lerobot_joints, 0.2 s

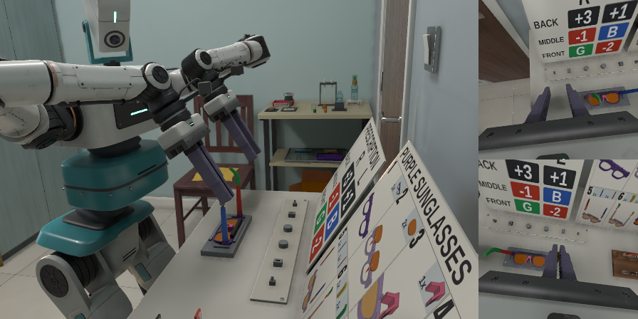R joints 124 53 -110 131 -99 71 71, 454 -175 141, 51 8 -86, 16 -99 1, 6. L joints 111 24 -90 125 -98 96 109, 416 74 154, 50 8 -86, 17 -99 0, 40. Torso joints 313. Base. Camera 784 -831 438, -39 87 -29, 92 39 -6
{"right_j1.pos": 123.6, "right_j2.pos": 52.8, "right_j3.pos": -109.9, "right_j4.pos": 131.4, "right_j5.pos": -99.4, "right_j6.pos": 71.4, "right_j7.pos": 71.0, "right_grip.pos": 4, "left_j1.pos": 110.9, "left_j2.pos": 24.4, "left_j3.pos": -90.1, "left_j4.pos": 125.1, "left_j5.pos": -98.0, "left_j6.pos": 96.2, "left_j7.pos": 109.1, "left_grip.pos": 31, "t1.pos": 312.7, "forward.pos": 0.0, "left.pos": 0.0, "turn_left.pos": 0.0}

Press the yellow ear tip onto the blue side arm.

{"right_j1.pos": 123.1, "right_j2.pos": 49.7, "right_j3.pos": -108.5, "right_j4.pos": 133.0, "right_j5.pos": -99.7, "right_j6.pos": 71.7, "right_j7.pos": 76.1, "right_grip.pos": 0, "left_j1.pos": 110.9, "left_j2.pos": 24.3, "left_j3.pos": -90.1, "left_j4.pos": 125.0, "left_j5.pos": -98.0, "left_j6.pos": 96.2, "left_j7.pos": 109.1, "left_grip.pos": 31, "t1.pos": 312.7, "forward.pos": -0.1, "left.pos": -0.1, "turn_left.pos": 0.0}
